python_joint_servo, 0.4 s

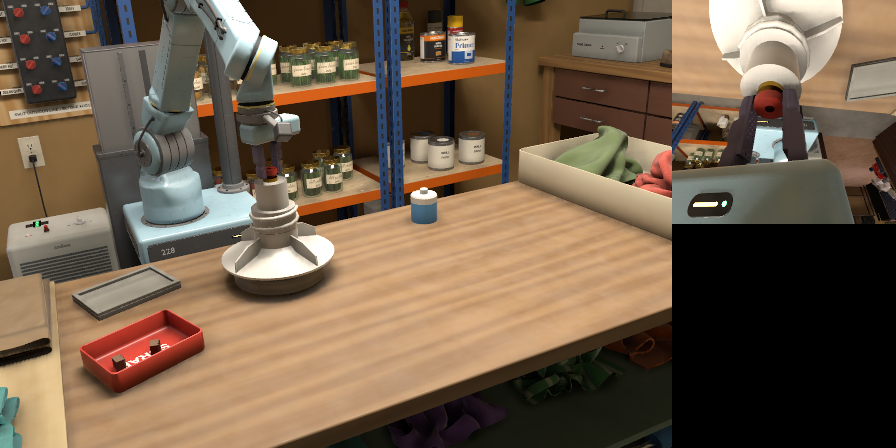R joints -25 25 -20 94 -11 74 141, 555 90 209, 0 0 -100, 34 -94 0, 25. Torso joints 450. Base. Camera 1591 -223 521, -86 37 -37, 42 91 -6
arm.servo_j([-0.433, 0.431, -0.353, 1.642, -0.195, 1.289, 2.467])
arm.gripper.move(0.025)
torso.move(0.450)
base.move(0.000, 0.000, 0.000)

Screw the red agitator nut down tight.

arm.servo_j([-0.430, 0.432, -0.353, 1.640, -0.195, 1.290, 2.464])
arm.gripper.move(0.035)
